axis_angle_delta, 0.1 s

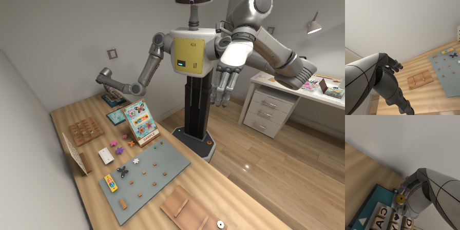R 314 -743 51, 0 2 -100, -38 -92 -1, 31, tips 15 27 134, 26 74 135, 7 74 135, -11 43 69. L 593 357 474, 0 0 -100, -100 0 0, 104, tips 9 10 133, 25 -112 135, 7 -113 135, -11 -113 131. Base. Camera 1017 443 712, -65 -43 -63, -52 85 -4

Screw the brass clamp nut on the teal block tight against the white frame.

right position: -0.1 0.0 0.1; rotation: -0.02 -0.01 1.00 27.4; gripper: 3.1; thumb: 0.0 0.0 0.0; index: 0.0 0.0 0.0; middle: 0.0 0.0 0.0; ring: 0.0 0.0 0.1
left position: 0.0 0.0 0.0; rotation: -0.22 -0.97 -0.05 0.1
base: 0.0 0.0 0.0
